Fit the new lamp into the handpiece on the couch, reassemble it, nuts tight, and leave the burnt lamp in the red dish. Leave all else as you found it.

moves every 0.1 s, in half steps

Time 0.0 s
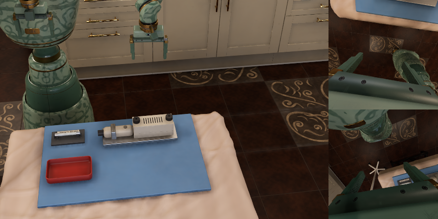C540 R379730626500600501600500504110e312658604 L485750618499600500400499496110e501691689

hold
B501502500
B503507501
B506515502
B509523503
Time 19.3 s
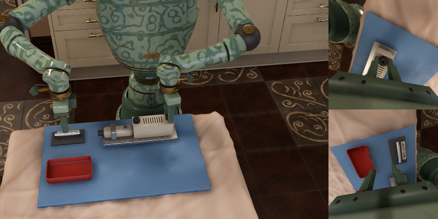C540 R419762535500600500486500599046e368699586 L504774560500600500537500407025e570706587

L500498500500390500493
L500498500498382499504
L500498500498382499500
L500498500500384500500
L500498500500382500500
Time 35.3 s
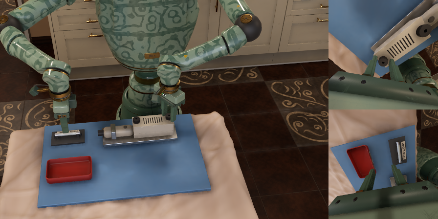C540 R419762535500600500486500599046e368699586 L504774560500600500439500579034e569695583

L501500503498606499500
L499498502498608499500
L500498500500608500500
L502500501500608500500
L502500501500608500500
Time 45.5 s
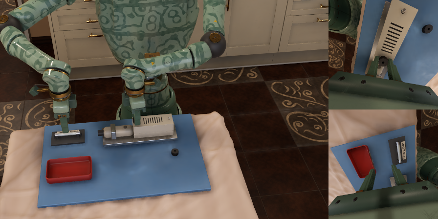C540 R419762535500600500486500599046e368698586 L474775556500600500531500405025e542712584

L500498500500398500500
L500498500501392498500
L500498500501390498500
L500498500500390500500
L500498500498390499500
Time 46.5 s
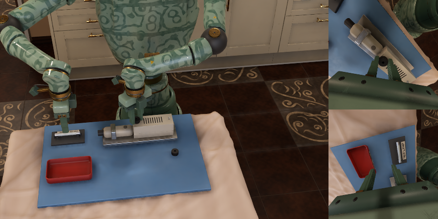C540 R419762535500600500486500599046e368698586 L474775556499600500571501570025e542707582

L500496500501390498500
L500496500501390498500
L500496500501392498500
L500496500501390498500e496480494
L500496500500390500500
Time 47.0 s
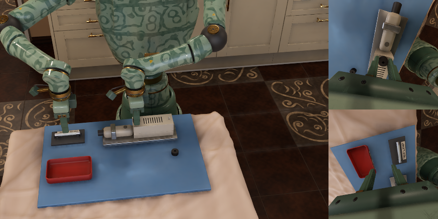C540 R419762535500600500486500599046e368698586 L474775556500600499475501597025e541703581

L500496500500392500500
L500496500500392500500
L500496500500392500500
L500496500500392500500
L499496502500392500500
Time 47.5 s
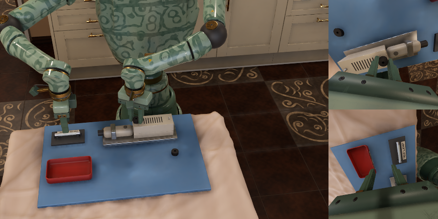C540 R419762535500600500486500599046e368698586 L474775556500600499404500528025e541699580

L499496502500392500500e494474493
L499496502500390500500
L497496501500392500500
L497496501500404500500
L497496501500422500500
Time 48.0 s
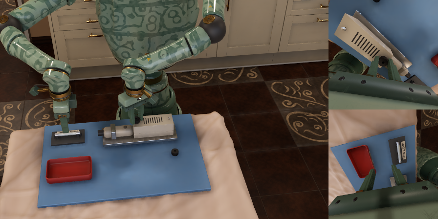C540 R419762535500600500486500599046e368699586 L475775556500600499424500435025e539693579

L497496501500454500500
hold
L497496501500498500500
hold
L499498502
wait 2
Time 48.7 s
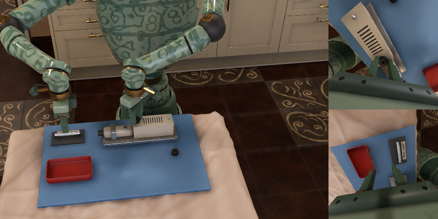C540 R419762534500600500486500599046e368699586 L475775556500600499440500420025e539692578

hold
L499498502500500500500
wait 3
L499498502500506500510
L499498502500532500508
L500496500500562500500
L500498500500590500500
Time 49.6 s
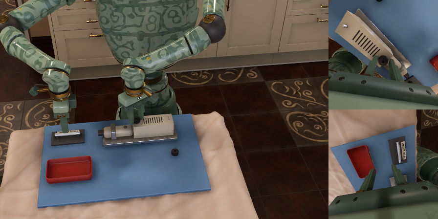C540 R419762535500600500486500599046e368699586 L474774556500600499417500444033e539693579

L500498500500608500500
L500500500500616500500
L500500500500616500500
L501500503500618500500
L502498501500618500500
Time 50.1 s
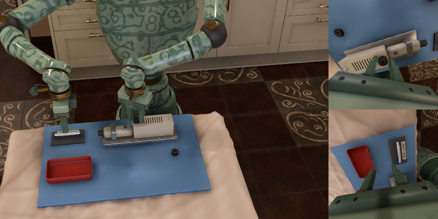C540 R419762535500600500486500599046e368699586 L474774556500600500413500548033e541699580

L502500501500620500500
L500500500500618500500
L499500502500618500500
L500500500500618500500
L500500500500618500500
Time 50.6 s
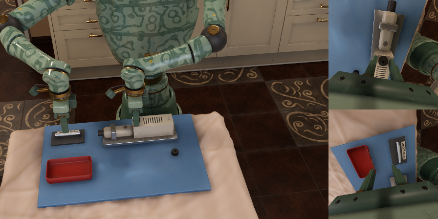C540 R419762535500600500486500599046e368699586 L474774556500600500506500600033e541704581

L500498500499618502500e501508503
L501500503499618502500
L501500503500618500500
L500500500500616500500
L500500500500618500500
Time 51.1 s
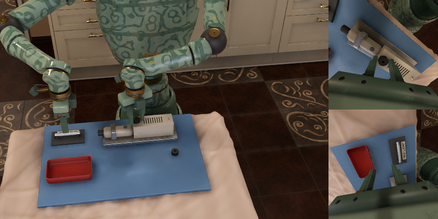C540 R419762535500600500486500599046e368699586 L474774556500600500592500539033e542707582

L499498502499618502500
L499498502499618502500
L502500501500618500500
L502500501500618500500
L500500500499618502500
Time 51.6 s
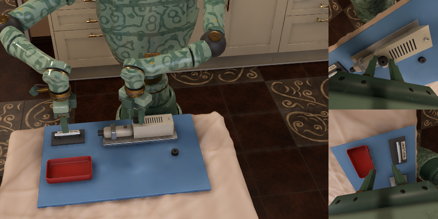C540 R419762535500600500486500599046e368699586 L474774556500600500575500434033e542711584

L500500500499616502500
L500498500500602500500
L499498502500576500486
L499500502500516500500
L502500501500454500500
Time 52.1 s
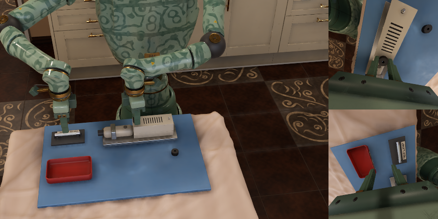C540 R419762535500600500486500599046e368699586 L474774556500600500529500404025e541713585

L502500501500412500500
L502500501498390499500
L500500500498384499493e501484492
L500500500500382500504
L500500500501382498500
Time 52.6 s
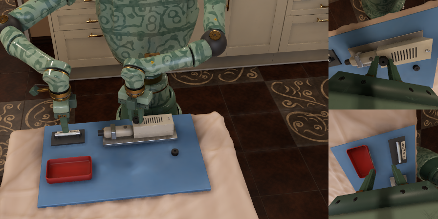C540 R419762535500600500486500599046e368699586 L474774556500600500597500477025e542710583

L500498500501382498500
L500498500500382500500
L500498500500382500500
L500498500501384498500
L500498500501382498500
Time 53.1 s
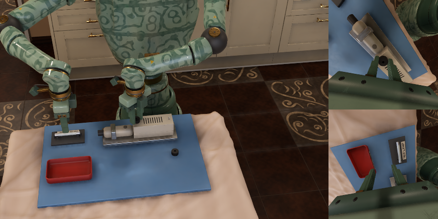C540 R419762535500600500486500599046e368699586 L474774556500600500563500578025e542706582

L500498500501384498500
L500498500501384498500
L500498500501382498500
L500498500500384500500
L500498500500384500500
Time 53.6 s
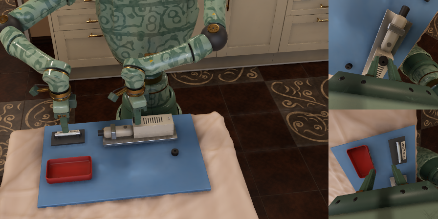C540 R419762535500600500486500599046e368699586 L474774556500600500458500591025e541703581

L500498500500382500500
L500498500501382498500
L500498500501384498500
L498498499500382500500
L498496499498382499500
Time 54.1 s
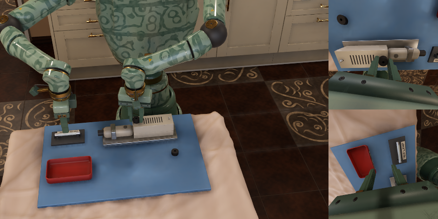C540 R419762535500600500486500599046e368699586 L475774556500600500400500502025e541698580

L498496499498382499500
L498496499500386500500e491472495
L498496499500400500500
L498496499500420500500
L498496499500454500500
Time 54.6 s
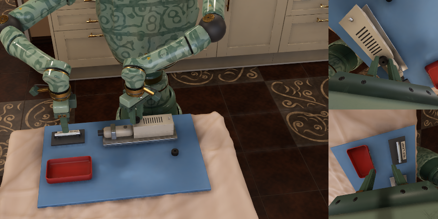C540 R419762535500600500486500599046e368699586 L475774556500600500437500422025e539692578

hold
hold
hold
L500500500500500500500
hold
hold
hold
L500500500500500500500
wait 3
L500498500500534500510
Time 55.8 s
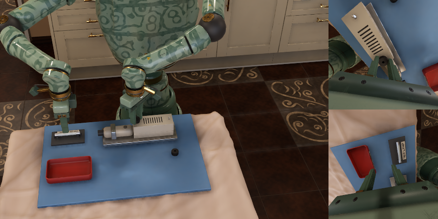C540 R419762535500600500486500599046e368699586 L475774556500600500440500420025e539692578

L498498499500568500508
L497498501500592500500
L499498502500608500500
L501500503500616500500
L502500501500618500500
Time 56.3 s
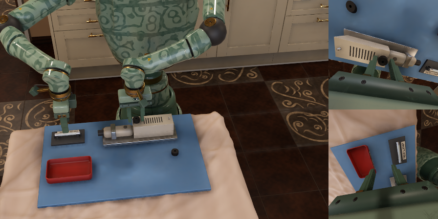C540 R419762535500600500486500599046e368699586 L474774556500600500401500484033e540697579

L502500501500618500500
L500498500499618502500
L499500502499618502500
L502500501500616500500
L500500500498616499500
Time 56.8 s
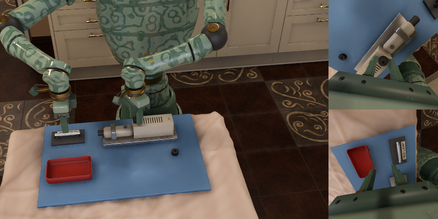C540 R419762535500600500486500599046e368699586 L475774556500600500452500587033e541702581

L499498502500618500500
L501500503500618500500e501508503
L500500500499618502500
L500500500500620500500
L502500501500618500500
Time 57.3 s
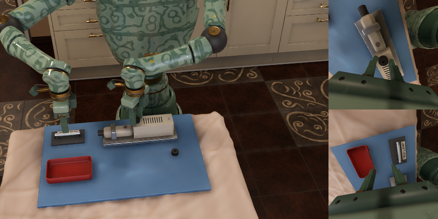C540 R419762535500600500486500599046e368699586 L474774556500600500559500581033e541706582

L499498502499616502500
L499500502499618502500
L502500501500618500500
L502500501500618500500
L499500502499616502500
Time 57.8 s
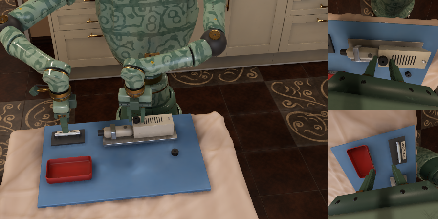C540 R419762535500600500486500599046e368699586 L474774556500600500599500483033e542709583

L500500500499618502500
L500498500500616500500
L499500502500614500500
L500498500499602502500
L502498501500576500486
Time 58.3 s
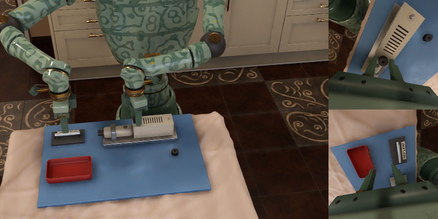C540 R419762535500600500486500599046e368699586 L474774556500600500533500406033e542712585

L502500501500516500500
L500500500500452500500
L500500500498412499500
L500500500498390499493
L500500500500382500504e501482492
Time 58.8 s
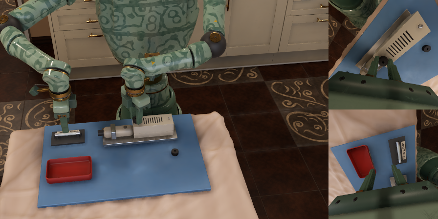C540 R419762535500600500486500599046e368699586 L474774556500600500570500429025e542712584

L500500500500382500500
L500500500500382500500
L500500500501382498500
L501498498501382498500
L501498498501384498500
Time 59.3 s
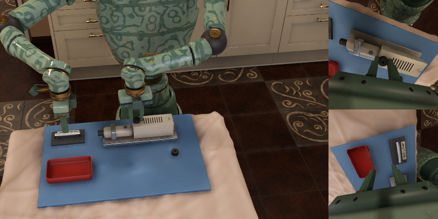C540 R419762535500600500486500599046e368699586 L474774556500600500595500532025e542707582

L501498498499382497500
L501498498499382497500
L500498500499382497500
L500498500501382498500
L500498500500382500500
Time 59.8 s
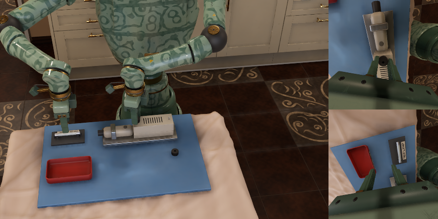C540 R419762535500600500486500599046e368699586 L474774556500600500524500597025e541704581

L500498500500382500500
L500498500500382500500
L500498500500384500500
L500498500500384500500
L499498502500382500500
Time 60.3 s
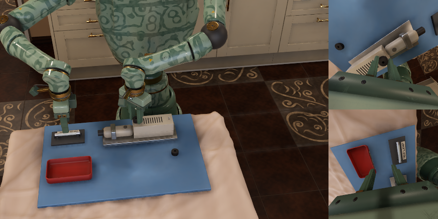C540 R419762535500600500486500599046e368699586 L474774556500600500416500555025e541700580

L499498502501382498500
L499496502501382498500
L499496502500384500500
L497496501500384500500
L497494501500400500500
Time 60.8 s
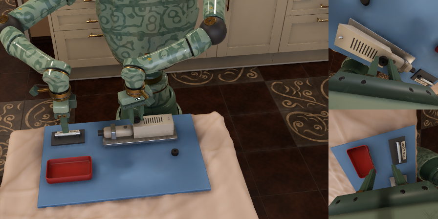C540 R419762534500600500486500599046e368699586 L475774556500600500409500459025e540695579

L497492501500420500500
L497492501500454500500
L497492501500484500500
hold
hold
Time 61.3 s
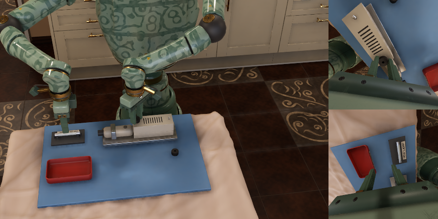C540 R419762534500600500486500599046e368699586 L475774556500600500440500420025e539693579

L497494501500532500510
L497496501499566502508
L499498502499592502500
L502502501500610500500e503514503
L502502501500618500500
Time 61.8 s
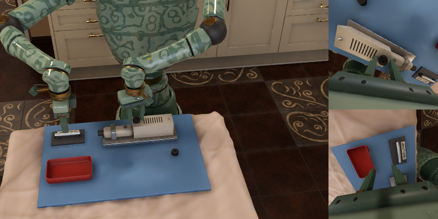C540 R419762535500600500486500599046e368698586 L474774556500600500403500474033e540696579

L500498500500616500500
L500500500500616500500
L502500501498616499500
L502500501500618500500
L500500500500616500500
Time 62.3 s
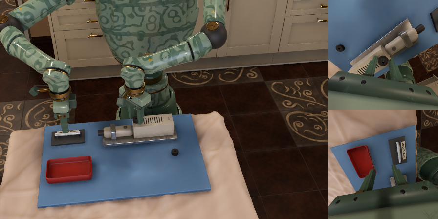C540 R419762535500600500486500599046e368698586 L474774556500600500434500575033e541701580

L500500500499616502500
L501498503499618502500
L501500503500618500500
L500500500500618500500
L500500500500618500500
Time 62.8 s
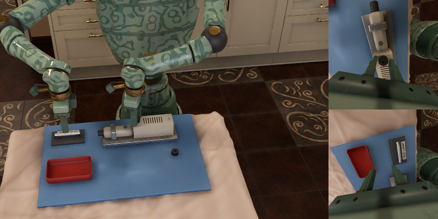C540 R419762535500600500486500599046e368698586 L475774556500600500527500596033e542705582

L500498500500618500500
L499500502499618502500
L499500502499618502500
L502500501500620500500e502506501
L502500501500618500500
